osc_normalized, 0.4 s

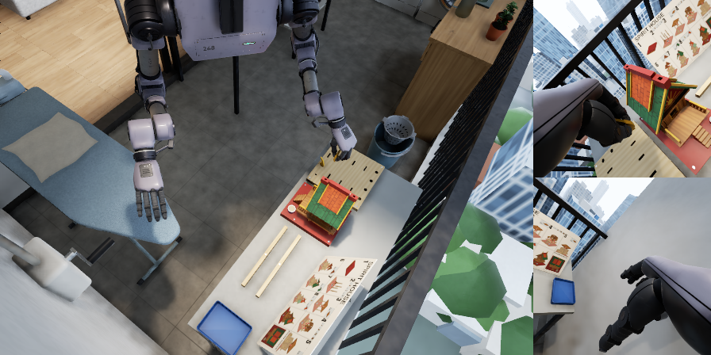R 418 -301 420, 39 -10 -91, 92 9 39, 96, tips 15 -12 123, 26 105 124, 5 106 125, -16 106 122, -40 102 103. L 290 369 283, 2 0 -100, -92 -38 -2, 3, tips 15 -35 124, 21 -54 126, 5 -53 125, -12 -43 56, -28 -40 51. Base. Camera 952 -164 1381, -49 18 -85, 26 96 6

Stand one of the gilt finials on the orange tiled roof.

[0.000, 0.000, 0.000, 0.000, 0.000, 0.000, -1.00, 0.000, 0.000, 0.000, 0.000, 0.000, 0.000, 0.000, 0.000, 0.000, 0.000, 0.000, 0.000, 0.000, 0.000, 0.000, 0.393, 0.007, 0.195, 0.009, -0.010, -0.767, 1.00, 0.000, 0.000, 0.000, 0.000, 0.000, 0.000, 0.000, 0.000, 0.000, 0.000, 0.000, 0.000, 0.000, 0.000, 0.000, 0.000, 0.000, 0.000]
